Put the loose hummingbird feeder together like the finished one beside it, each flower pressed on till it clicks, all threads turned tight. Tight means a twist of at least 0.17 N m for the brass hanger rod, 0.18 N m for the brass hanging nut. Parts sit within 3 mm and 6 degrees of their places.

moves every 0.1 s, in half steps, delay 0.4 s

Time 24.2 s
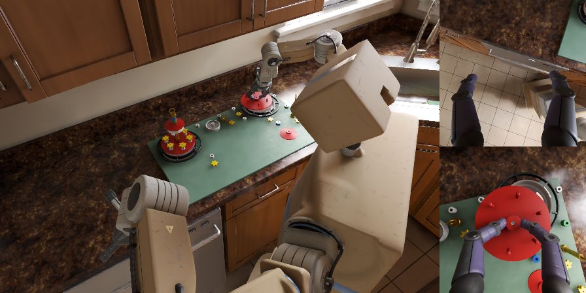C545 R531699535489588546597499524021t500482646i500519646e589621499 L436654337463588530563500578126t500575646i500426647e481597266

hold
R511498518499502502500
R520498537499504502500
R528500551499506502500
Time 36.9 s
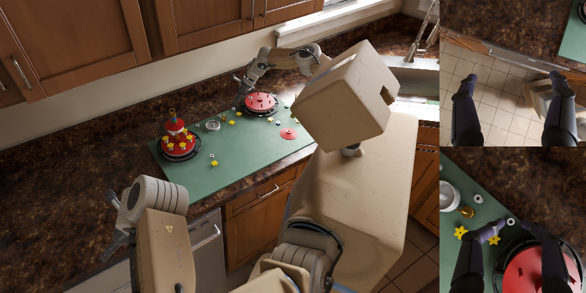C545 R505713546456589515532500595026t500478646i500521647e575632497 L436654337463588530563500578126t500575646i500426647e481597266

hold
hold
hold
R504496498
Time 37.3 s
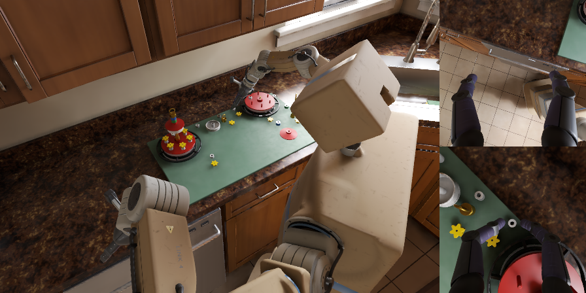C545 R504715546455588513528500596026t500478646i500521647e574634497 L436654337463588530563500578126t500575646i500426647e481597266

R505496496
hold
hold
hold
R501508498
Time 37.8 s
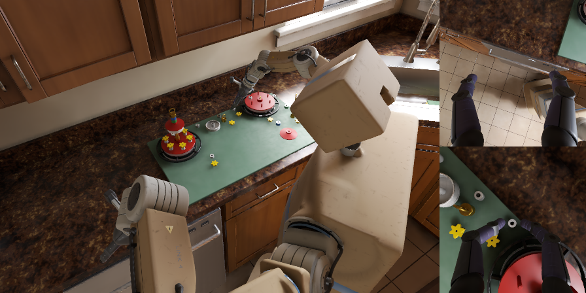C545 R505716546455588513528500596026t500478646i500521647e574634497 L436654337463588530563500578126t500575646i500426647e481597266

R501520498
R502524497
R502520497
R502510497
hold
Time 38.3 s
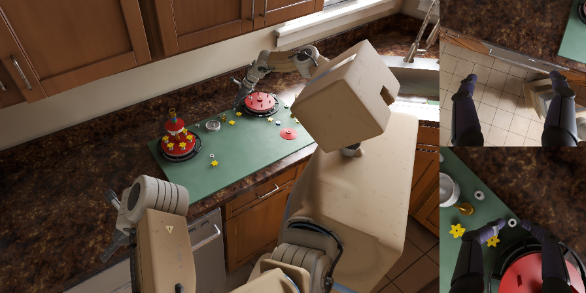C545 R505716546455588513528500596026t500478646i500521647e574635497 L436654337463588530563500578126t500575646i500426647e481597266

hold
hold
Rt500505500i500495500
hold
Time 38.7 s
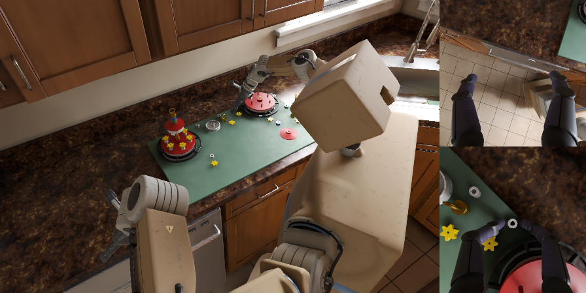C545 R504721546455588513528500596026t500478646i500521647e573638496 L436654337463588530563500578126t500575646i500426647e481597266

Rt500505500
Rt500506500i500494500
R502500497t500505500i500494500
Rt500506500i500493500
Rt500506500i500493499
